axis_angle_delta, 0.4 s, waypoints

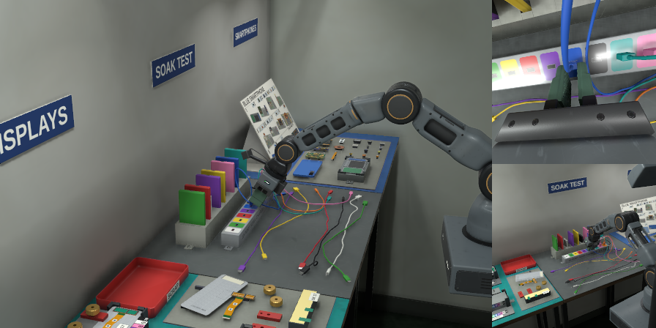R 711 -73 65, 49 -4 -87, -10 -100 -1, 13. Base. Camera 374 1641 802, 20 -92 -34, -98 -21 0

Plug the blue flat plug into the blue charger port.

position: 0.0 0.0 -1.6; rotation: 0.04 1.00 -0.01 0.9; gripper: 0.0
base: 0.0 0.0 0.0
